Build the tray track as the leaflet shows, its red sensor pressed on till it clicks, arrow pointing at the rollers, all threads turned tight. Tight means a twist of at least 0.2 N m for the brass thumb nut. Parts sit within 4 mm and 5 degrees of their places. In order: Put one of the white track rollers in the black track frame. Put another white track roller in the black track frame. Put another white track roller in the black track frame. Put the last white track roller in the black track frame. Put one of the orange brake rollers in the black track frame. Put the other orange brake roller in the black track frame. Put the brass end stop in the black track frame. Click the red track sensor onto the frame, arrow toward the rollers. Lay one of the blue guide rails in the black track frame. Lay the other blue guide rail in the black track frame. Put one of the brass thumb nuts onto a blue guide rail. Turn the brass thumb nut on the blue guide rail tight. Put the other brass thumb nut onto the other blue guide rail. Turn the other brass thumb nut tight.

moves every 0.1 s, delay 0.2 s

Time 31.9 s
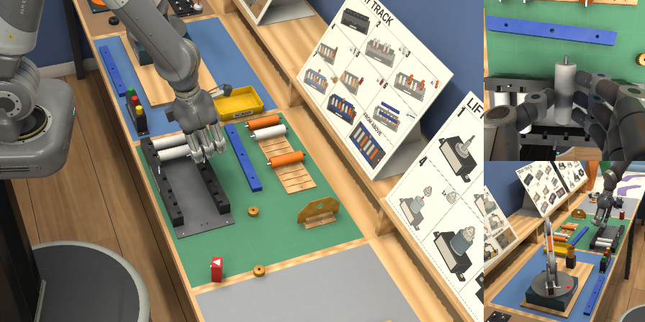C543 R478785564513599511535506407021t500477675i530521678m500521678r470521678e407640554

R481523487e520508486
R492522494
R497512499500500501500
hold
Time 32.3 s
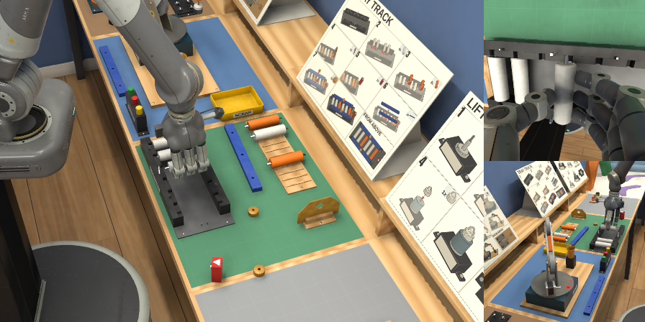C543 R468792558499598517535517408021t500477675i530521678m500521678r470521678e413642550

hold
R501500499
R501502499
R501506500500500501500
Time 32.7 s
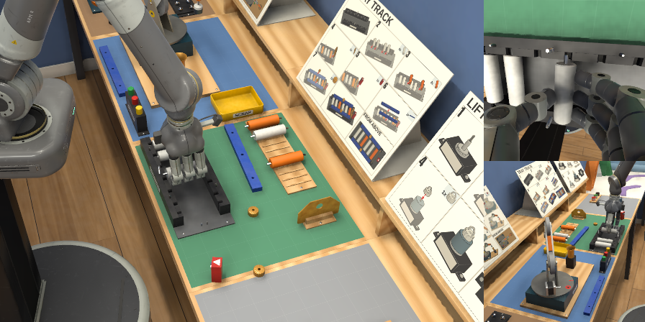C543 R467795558498598517535517408021t500477675i530521678m500521678r470521678e416643549

R501509500
R500510500500500501500
R499509500
R500508500
